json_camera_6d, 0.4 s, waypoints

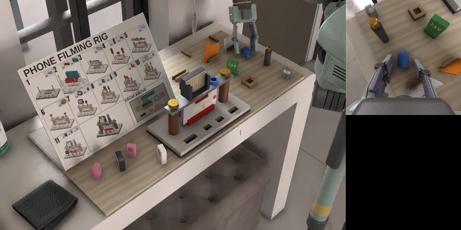R 257 -240 1734, 11 97 22, -97 15 -17, 50. Base. Camera 1039, 0 -74 -68
{"arm": {"position": [0.257, -0.240, 1.734], "rotation": [0.196, 0.200, -0.960, -0.974, 0.154, -0.167], "gripper": 0.050}, "base": [0.000, 0.000, 0.000]}

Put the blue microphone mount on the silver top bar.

{"arm": {"position": [0.257, -0.240, 1.734], "rotation": [0.196, 0.203, -0.959, -0.974, 0.155, -0.166], "gripper": 0.022}, "base": [0.000, 0.000, 0.000]}
